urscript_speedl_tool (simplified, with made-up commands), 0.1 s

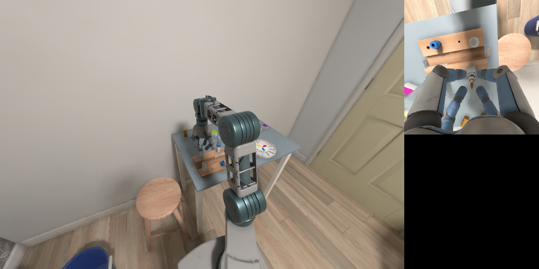R 0 538 596, 0 100 0, -86 0 51, 38, tips 0 -28 157, 28 0 157, 0 28 157, -28 0 157. Base. Camera 671, 0 60 80, 100 0 0

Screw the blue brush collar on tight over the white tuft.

speedl(in_tool([0.000, 0.000, -0.048, 0.00, 0.00, 0.00]), a=5)
rq_move(195)
set_thumb([0.000, 0.000, 0.000])
set_index([0.000, 0.000, 0.000])
set_middle([0.000, 0.000, 0.000])
set_ring([0.000, 0.000, 0.000])
set_base([0.000, 0.000, 0.00])
